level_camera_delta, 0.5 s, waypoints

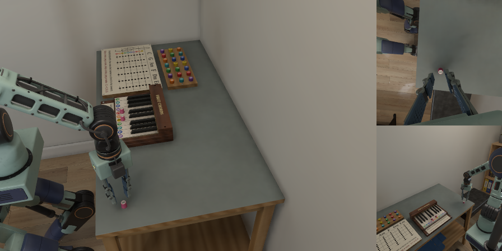R -213 774 578, -1 100 1, 83 0 56, 33. Base. Camera 839, -1 66 75, 100 1 0

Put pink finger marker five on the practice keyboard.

R504536503499500500500 B500500500
